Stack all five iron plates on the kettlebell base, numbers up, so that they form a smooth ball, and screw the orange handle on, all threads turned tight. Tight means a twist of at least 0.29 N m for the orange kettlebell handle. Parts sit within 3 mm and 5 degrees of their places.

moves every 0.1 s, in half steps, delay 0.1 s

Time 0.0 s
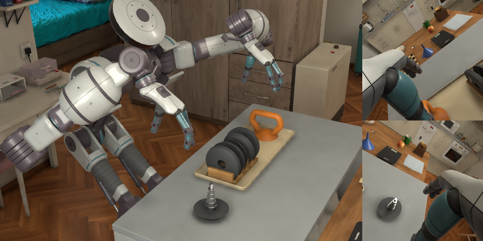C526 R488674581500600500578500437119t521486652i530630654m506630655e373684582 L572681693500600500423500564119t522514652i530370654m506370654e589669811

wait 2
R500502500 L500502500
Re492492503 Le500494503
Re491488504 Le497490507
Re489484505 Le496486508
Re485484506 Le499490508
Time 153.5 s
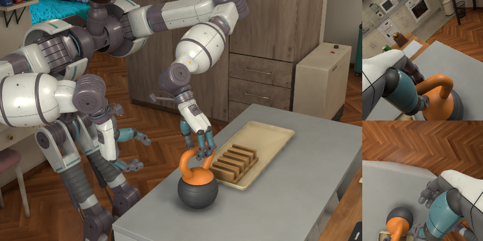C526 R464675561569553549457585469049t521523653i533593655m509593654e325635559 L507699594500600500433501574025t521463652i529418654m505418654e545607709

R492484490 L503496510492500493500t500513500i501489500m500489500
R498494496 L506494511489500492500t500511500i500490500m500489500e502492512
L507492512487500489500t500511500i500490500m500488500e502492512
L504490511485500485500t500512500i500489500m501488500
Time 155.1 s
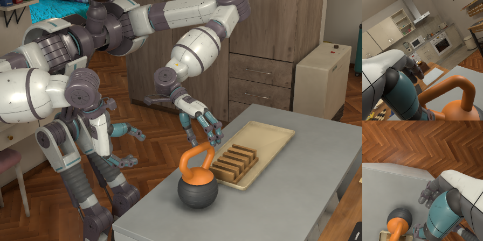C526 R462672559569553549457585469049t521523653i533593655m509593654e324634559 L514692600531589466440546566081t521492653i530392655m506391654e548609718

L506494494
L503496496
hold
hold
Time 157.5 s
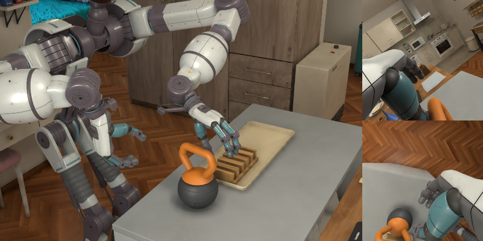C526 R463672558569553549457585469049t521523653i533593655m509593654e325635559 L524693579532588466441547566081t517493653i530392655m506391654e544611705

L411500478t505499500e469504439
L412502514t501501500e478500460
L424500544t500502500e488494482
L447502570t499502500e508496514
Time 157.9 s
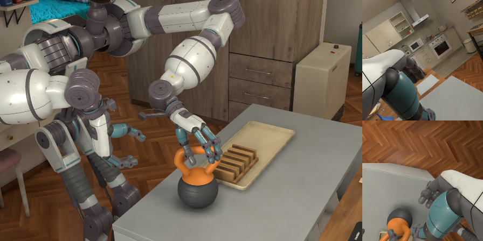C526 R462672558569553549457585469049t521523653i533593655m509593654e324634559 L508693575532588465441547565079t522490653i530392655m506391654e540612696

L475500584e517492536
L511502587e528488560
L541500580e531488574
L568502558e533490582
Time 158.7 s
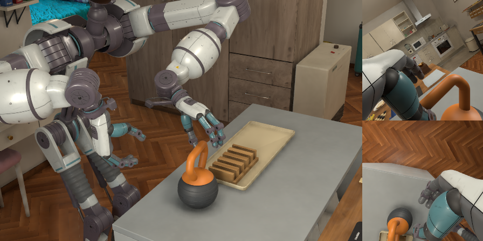C526 R462672559569553549457585469049t521523653i533593655m509593654e325635559 L517693597532588465441547565082t522494653i530392655m506391654e548610717

L536498419e487506459
L499504414t499495500e478512435
L470498416e470508425
L440496435t503497500e465504423
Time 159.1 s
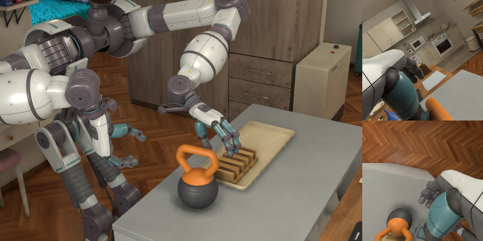C526 R462672558569553549457585469049t521523653i533593655m509593654e325635559 L525693581532589466441547566082t516494653i530392655m506391654e544611707

L416502459t506498500e466506430
L407502492t506500500e474504448
L412500523t503501500e483500468
L433500557t501501500e499498498
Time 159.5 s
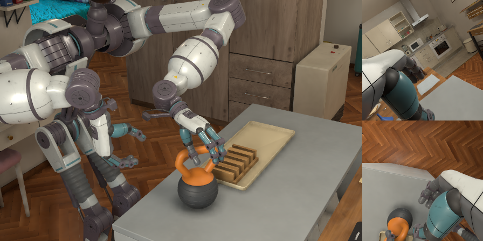C526 R462672558569553549457585469049t521523653i533593655m509593654e325634559 L511693574532588465441547566079t521491653i530392655m506391654e540611697

L458498578t499502500e510490522
L492502589e524492548
L521500584e527488563
L552504570e532490576
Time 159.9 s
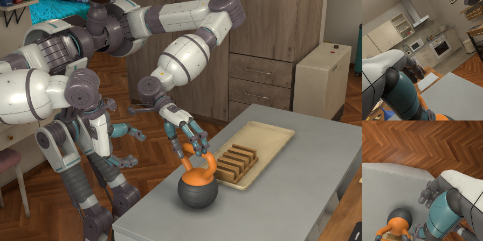C526 R462672558569553549457585469049t521523653i533593655m509593654e325634559 L502693590532588465441548565081t522492653i530392655m506391654e543610704

L575502550e530490579
L587502518e527498570
L588500486e514496542
L573504454t498499500e504504507
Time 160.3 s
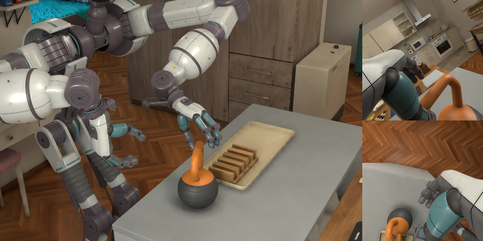C526 R462672559569553549457585469049t521523653i533593655m509593654e325634559 L517694597532588465441547565082t522494653i530392655m506391654e548609717

L554496427e492502477
L521500418e485512451
L497496420t500496500e479510441
L481502440t502495501e480510447
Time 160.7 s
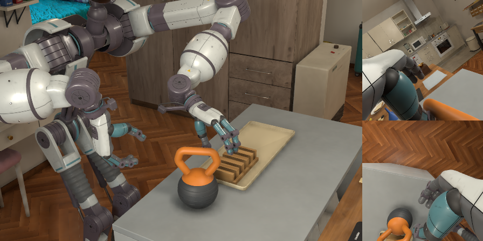C526 R462672558569553549457585469049t521523653i533593655m509593654e325635559 L526694583532588466441547565084t519495653i530392655m506391654e545610709

L480500463e483504461
R500498500 L487498484e492504481
Lt501501500e499508494
L500498500
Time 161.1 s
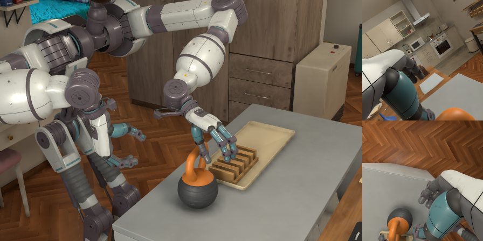C526 R462672558569553549457585469049t521523653i533593655m509593654e325634559 L522694577532588466441547566079t521491654i530392655m506391654e543611704

hold
Lt500501500
L495500496
L487498489
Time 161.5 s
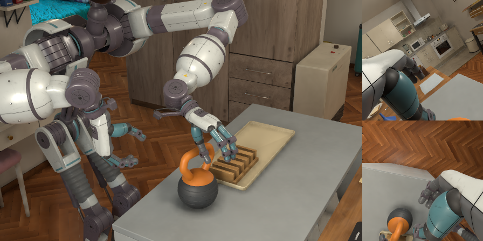C526 R462672558569553549457585469049t521523653i533593655m509593654e325635559 L522694577532588465441547565081t521492653i530392655m506391654e543611704

L470498482e484496470
L447500481e478496460
L428500494e478498460
L419500515e484500470
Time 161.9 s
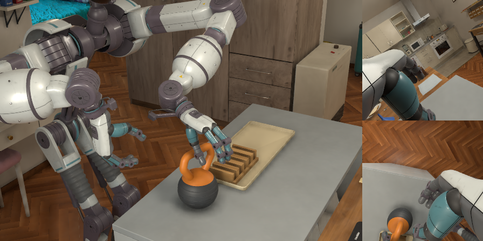C526 R462672558569553549457585469049t521523653i533593655m509593654e325634559 L515693573532588465441547565079t521490654i530392655m506391654e540611697

L425502543e490494485
L444498565t501504499e502490508
L475498580t500501499e515490533
L505502584t500501500e527492554
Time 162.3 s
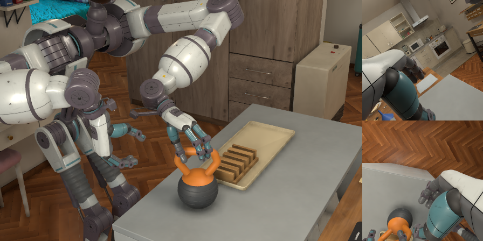C526 R462672558569553549457585469049t521523653i533593655m509593654e325634559 L502693582532588465441547565080t522492653i530392655m506391654e540610698

L530502575t498501500e531492565
L547502556e530492568
L556500536t498501500e524492560
L555498518e518494549
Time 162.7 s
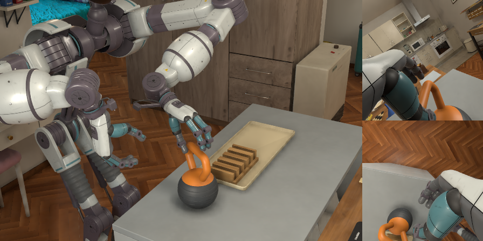C526 R462672558569553549457585469049t521523653i533593655m509593654e325635559 L508693596532588465441547565081t522493653i530392655m506391654e546608711

L550502504e512496534
L543500495
L534500488t499499500
L528498485t499499500
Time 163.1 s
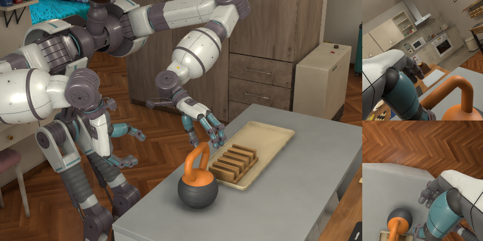C526 R462672558569553549457585469049t521523653i533593655m509593654e325635559 L517694597532588465441547565082t521494653i530392655m506391654e548608716

L522500486t499498500
L517500489e501500502
L515500490t499497500e500498500
L514498488t499495500e499498498
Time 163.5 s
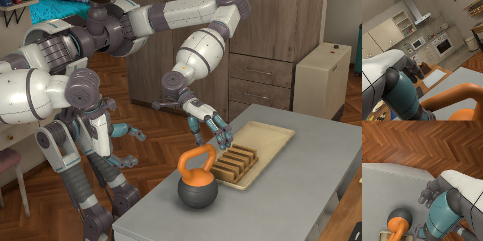C526 R462672558569553549457585469049t521523653i533593655m509593654e325635559 L521694594532588466441547565085t521497653i530392655m506391654e548608717

L513500486t499492500e497496495
L511498487t499490501e498498496
L511498487t500488501e497498495
L511500487t500486501e501506497
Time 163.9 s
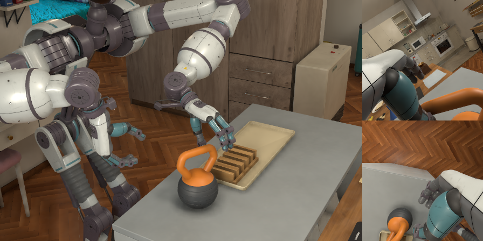C526 R462672558569553549457585469049t521523653i533593655m509593654e325634559 L523694592532588466441547565086t521498653i530392655m506391654e547608716

L508496489e498498496
L508498489t501486500
L507494487t502485500
Lt502482501
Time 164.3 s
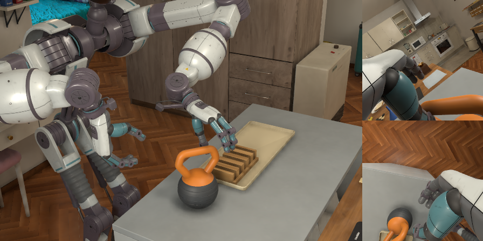C526 R462672558569553549457585469049t521523653i533593655m509593654e325635559 L524694591532588466441547566088t520499653i530392655m506391654e547608715

Lt503481501
L505496493t503480501
L505496493t504479501
Lt504478500
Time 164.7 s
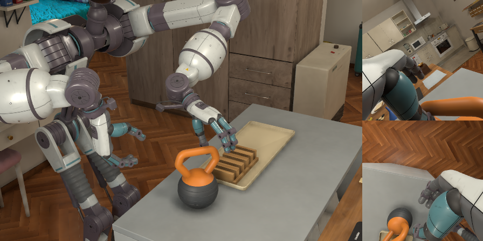C526 R462672559569553549457585469049t521523653i533593655m509593654e325635559 L524694591532588466441547566086t519498653i530392655m506391654e547608715

Lt504478500
Lt505477500
hold
Lt505477500
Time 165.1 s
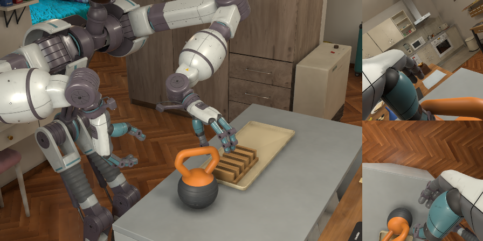C526 R462672559569553549457585469049t521523653i533593655m509593654e325635559 L524694591532588466441547566084t520496653i530392655m506391654e547609715

Lt505477500
Lt505477500
Lt504477499
L504492491t504477499
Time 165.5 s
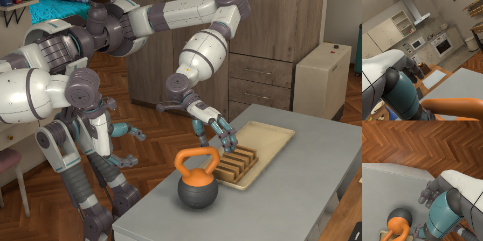C526 R462672559569553549457585469049t521523653i533593655m509593654e325635559 L524694591532588466441547566082t521494653i530392655m506391654e547609715

hold
L504490491
hold
hold
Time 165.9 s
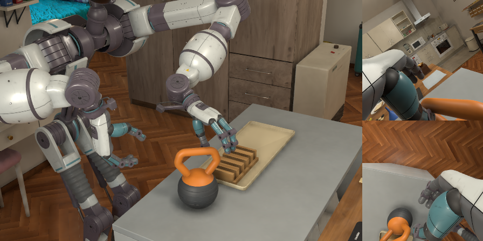C526 R462672558569553549457585469049t521523653i533593655m509593654e325635559 L524695591532588465441547566081t522492653i530392655m506391654e547609715

L503490494
hold
hold
L502490492
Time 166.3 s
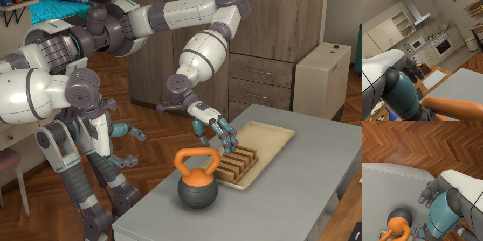C526 R462672558569553549457585469049t521523653i533593655m509593654e325635559 L524695590532588465441547566080t522491653i530392655m506391654e547609715

L503490489
L504490486t503481499
L506490485t503481500
hold
hold
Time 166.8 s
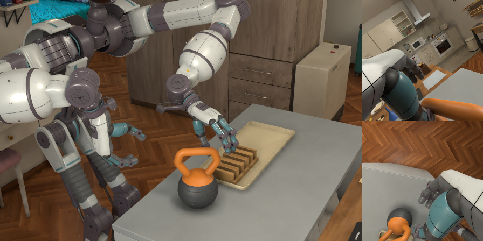C526 R462672559569553549457585469049t521523653i533593655m509593654e325635559 L524694590532588465441547566081t521493653i530392655m506391654e547609714

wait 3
Lt505478499
hold
hold
Lt505478499
L503490489
Lt505477499
hold
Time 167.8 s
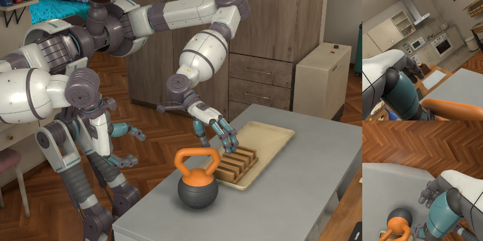C526 R462672559569553549457585469049t521523653i533593655m509593654e325635559 L525694589532588466441547566082t521494653i530392655m506391654e547609714

hold
hold
Lt506477499
Lt506476499
hold
hold
L503490489
hold
hold
L503490489
Lt506475499
Lt507475499
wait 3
Rt500497500i500503500m500504500 L504490498t507478499i500496500m500496500
Rt500493500i500507500m500507500 L502490508t507482501i500493500m500493501
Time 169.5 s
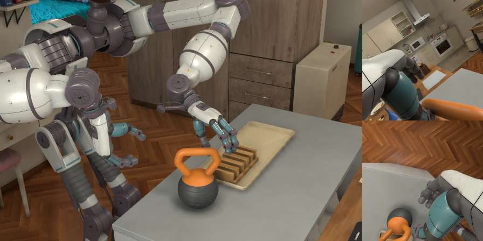C526 R462672559569553549457585469050t521523653i533593655m509593654e325635559 L525694589532588466441547566082t521493653i530391655m506391654e547609715

Rt500490500i500510500m500510500 L504482516t506488502i500490500m500490500
Rt500489500i500511500m500511500 L503470519t503495503i500489500m500489500e499474519
Rt500489500i500511500m500511500 L501448515t502502503i500489500m500489500e495460521
Rt500488500i500511500m500511500 L495430512t501506501i500490499m500489500e495450523
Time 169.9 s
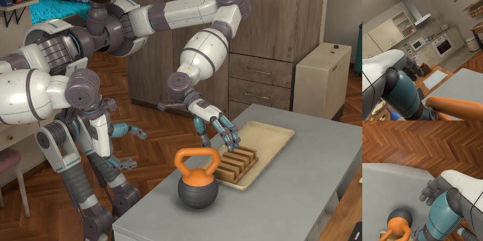C526 R462672558569553549457585469072t521512653i533604655m509605654e325635559 L525691593532588465441548565091t525490656i530379655m506380654e548605719

Rt500488500i500511500m500511500 L486416517t500515498i500493499m500492500e491446530
Rt500488500i500511500m500511500 L478412526t496519496i500497499e489440534
Rt500489500i500511500m500511500 L467418536t495517496e486440533
Rt500489500m500511500 L462438543e490454533
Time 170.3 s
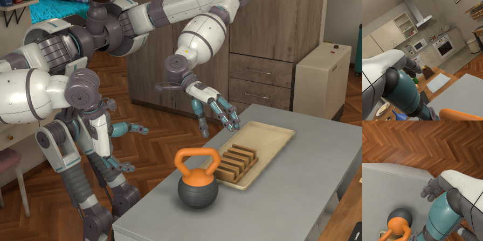C526 R462672558569553550457585469101t521497653i534618655m509618655e325635559 L522675597532588465441547565115t524506654i530372654m506370654e546594725

Rt500491499i500509499m500510500 L470448532t498505498e491462525
L480468522e492474515
L491488509
hold
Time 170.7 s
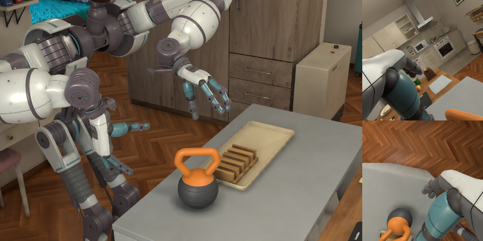C526 R462672559569553549457585469119t521487652i534629654m509630655e325635559 L517666603532588465441547565119t522514652i530374655m506370654e545589729

hold
hold
hold
hold
